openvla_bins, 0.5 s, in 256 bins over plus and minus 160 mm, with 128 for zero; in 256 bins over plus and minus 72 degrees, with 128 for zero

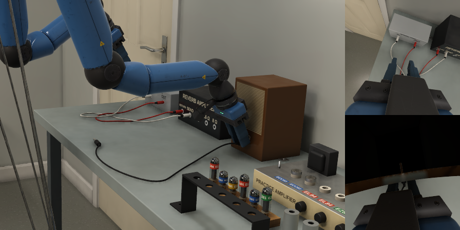R 194 69 1631, 36 82 45, 48 25 -84, 27. L -173 -192 1995, 40 74 54, 60 23 -76, 32. Base. Camera 1392, 4 -96 -26

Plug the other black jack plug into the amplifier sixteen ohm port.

105 113 120 128 125 127 88 128 128 128 128 128 128 88 128 128 128
